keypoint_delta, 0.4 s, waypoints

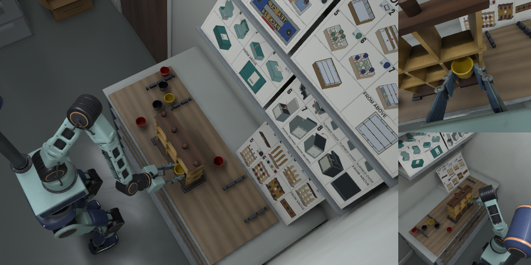R 10 1595 556, 67 61 42, 53 0 -85, 46. Base. Camera 1744, 6 90 43, 100 -7 0

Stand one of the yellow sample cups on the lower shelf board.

R513506508496500508507499490
